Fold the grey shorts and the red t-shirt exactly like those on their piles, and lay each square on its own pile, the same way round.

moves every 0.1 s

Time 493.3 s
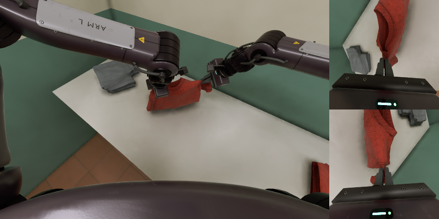C555 R551605370465583544476447581005e617532279 L494599351490585552524553419003e437508298 E500554

R495498507501501500500 L494499509500501500500 B489491504
R496498508 L495499510 B489491504
R496499509500501500500e489495511 L494500511 B488491504
R494499510500501500500e488496512 L493499511501501500500 B488491505
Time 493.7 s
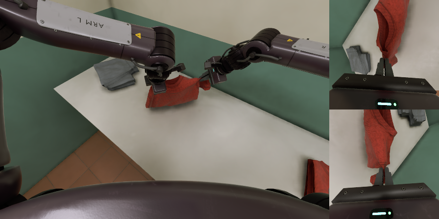C555 R549605374465583544477447582005e614531282 L492599356490585552523553418003e435509299 E500554

R494499510 L493499511e498501500 B488491505
R494499509500501499500 L494498512500501499500e499500500 B487490505
R495498510500502500500 L494499512500501500500 B487490505
R496499510 L494499512 B487490505
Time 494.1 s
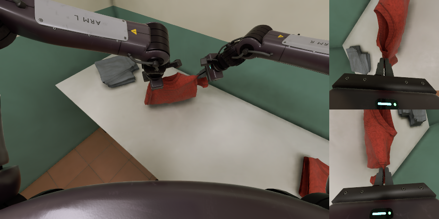C555 R547605379466583545478447582005e611530286 L490599362491585553522553418003e435509299 E500554

R496499510 L494499512500501500500 B487490505
R494499510500501499500 L494499512 B487489505
R494499510 L494499512500501500500 B487490505
R495499510501501500500 L494499512 B487490505
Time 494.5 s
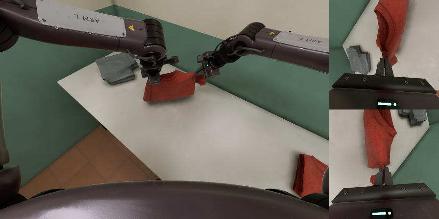C555 R545605384467583545479447582005e607530289 L488599367492585552521553418003e434510298 E500554

R495499509501501500500 L494500511 B487490505
R496498509 L494499510501501499500 B488491505
R496499508500501500500 L495499510 B489492504
R495499508 L494499510500501500500 B489492504
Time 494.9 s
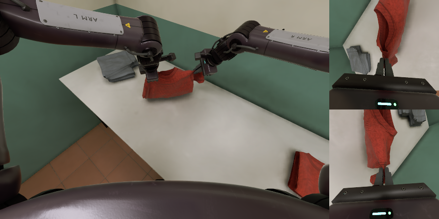C555 R543605389468583546481447582005e603531293 L486599373493584553519553418003e432512300 E500554

R496499508500501500500 L495500510 B489492504
R497499507 L496499508 B490492504
R497499506 L496498507 B492493503
R497499506500501500500 L496499507500501500500 B493494503
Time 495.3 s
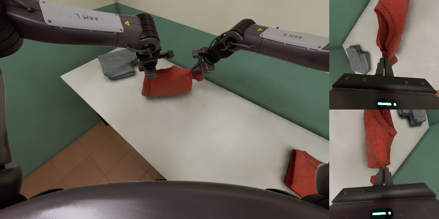C555 R542605393468583546482447583005e600531295 L485599378493585553519553417003e433513301 E500554

R497499505 L496500507 B493494503
R496499504 L496500505 B493495503
R498498503 L498499503 B495496502
R499498502 L498498502 B496497501
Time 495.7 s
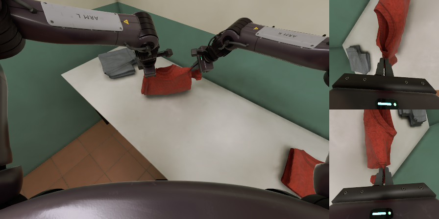C555 R541605395468583546482447583005e598532297 L484599381494585553518553417003e433514301 E500554

L498499502 B497497501
R499499501 L498500501
B499499501
hold
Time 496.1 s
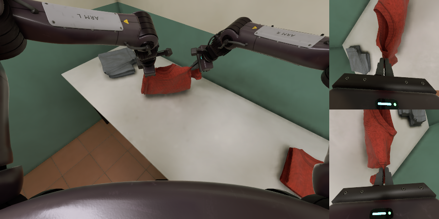C555 R541605396468583546482447583005e597532297 L483599381494585553518553417003e433514301 E500554

R498499498
hold
hold
hold
hold
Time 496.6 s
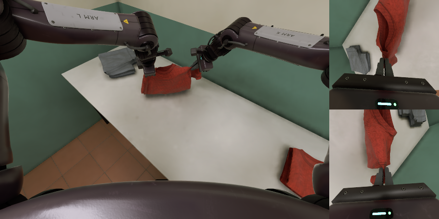C555 R541605396468583546482447583005e597532297 L483599381494585553518553417003e433514301 E500554

R500504494 L500504494
R502509488 L501509488
R503512485501500500500 L502513485501500500500
R503514484 L503514484
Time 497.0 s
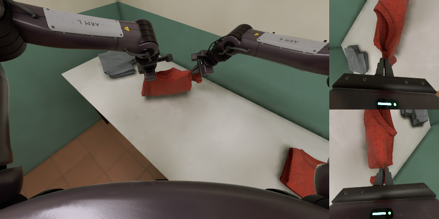C555 R542609391468582547482446582005e600533295 L484604377494584554518554417003e432515301 E500554

R504516482501500500500 L503516482501500500500
R504518481 L503518480
R504519480501500500500 L503519478501500500500
R504520478501500500500 L504520477e505506504
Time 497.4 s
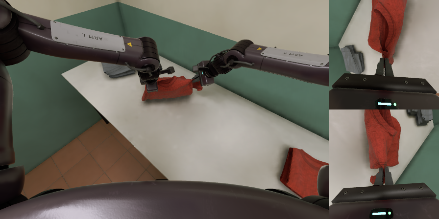C555 R543617385468582548483445582005e606537291 L486611370494584555517555418003e431518302 E500554

R504520477501500500500 L504521476501500501500
R505521476502501500500 L504522475501500501500
R505522475502500500500 L504523474502500500500
R504522475503500501500e513509487 L505523473503500500500
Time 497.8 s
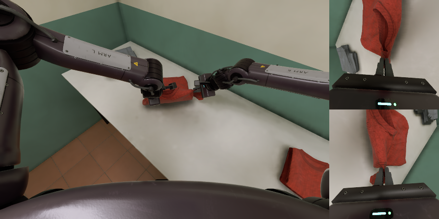C555 R546628373468580550483443580005e613541286 L488622358494582557517557420003e433521304 E500554

R504523473504500501500e513509486 L505524471504500501500
R505522472504500500500 L505525470504500501500
R505521473504500500500 L505524471504499501500e521514507
R505521474504500501500 L504523471504499501500
